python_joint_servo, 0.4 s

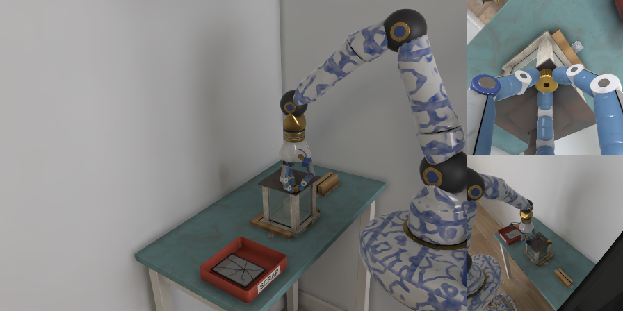R joints 15 17 25 117 -9 48 -7, 447 45 168, 0 0 -100, 93 38 0, 17, tips 0 -15 146, 15 9 145, -15 9 145. Torso joints 537. Base. Camera -168 1001 773, 61 -69 -40, -77 -64 -7
arm.servo_j([0.263, 0.300, 0.434, 2.039, -0.164, 0.836, -0.124])
arm.gripper.move(0.017)
arm.move_thumb(0.000, -0.015, 0.146)
arm.move_index(0.015, 0.009, 0.145)
arm.move_middle(-0.015, 0.009, 0.145)
torso.move(0.537)
base.move(0.000, 0.000, 0.000)

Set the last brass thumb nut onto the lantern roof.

arm.servo_j([0.133, 0.292, 0.288, 2.030, -0.099, 0.837, 0.771])
arm.gripper.move(0.003)
arm.move_thumb(0.000, -0.005, 0.141)
arm.move_index(-0.001, 0.003, 0.137)
arm.move_middle(-0.001, 0.001, 0.138)
